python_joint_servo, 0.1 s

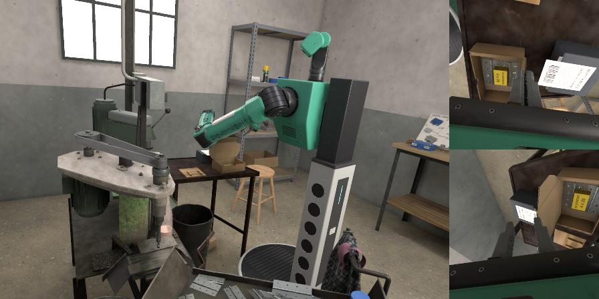R joints 51 39 -61 111 39 -68 -26, 638 -113 435, 58 30 -76, -81 10 -58, 30. L joints 53 20 -50 74 58 -94 -60, 682 121 347, -2 -18 -98, 99 -15 1, 2. Torso joints 652. Base. Camera -765 1164 836, 75 -60 -27, -60 -79 9
right.servo_j([0.885, 0.676, -1.059, 1.945, 0.684, -1.194, -0.458])
right.gripper.move(0.030)
left.servo_j([0.923, 0.346, -0.881, 1.285, 1.013, -1.647, -1.044])
left.gripper.move(0.002)
torso.move(0.652)
base.move(0.000, 0.000, 0.000)

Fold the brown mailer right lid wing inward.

right.servo_j([0.967, 0.613, -1.065, 1.800, 0.918, -1.362, -0.504])
left.servo_j([0.925, 0.345, -0.882, 1.284, 1.012, -1.649, -1.044])
left.gripper.move(0.000)
